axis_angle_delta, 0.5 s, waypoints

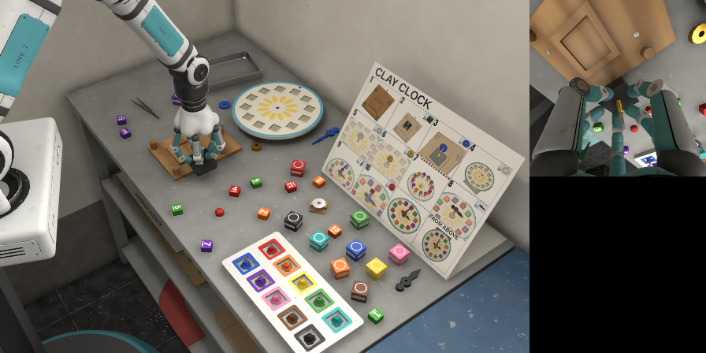R 454 291 848, 0 -1 -100, 42 -91 1, 25, tips 0 -24 142, 30 -5 145, 11 15 140, -11 15 140, -32 -6 145. Base. Camera 419 -855 1838, 12 72 -69, 98 -19 -3

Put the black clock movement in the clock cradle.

position: -2.5 7.0 -0.6; rotation: 0.56 0.11 -0.82 1.1; gripper: 3.7; thumb: 0.0 -0.4 0.4; index: -0.6 -0.3 0.1; middle: 0.4 0.6 0.7; ring: -0.4 0.6 0.7; little: 0.6 -0.3 0.2
base: 0.0 0.0 0.0
